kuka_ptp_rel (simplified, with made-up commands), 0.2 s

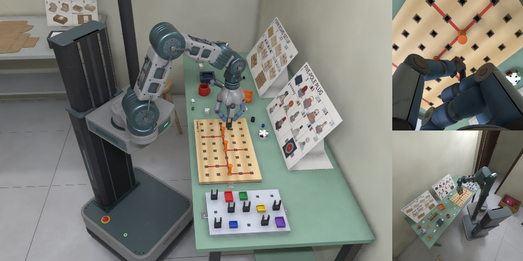R joints 24 -85 18 107 1 55 20, 395 252 149, 1 -1 -100, 76 65 0, 20, tips 0 -18 157, -15 0 129, 0 21 158, 23 0 97. Torso joints 577. Base. Camera 934 -705 1042, -45 60 -66, 80 60 1

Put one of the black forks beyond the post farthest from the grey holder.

PTP_REL {A1 -2.06, A2 -4.69, A3 2.06, A4 0.04, A5 0.26, A6 -2.08, A7 6.36}
GRIP(5.1)
SET_torso({t1 1.3})
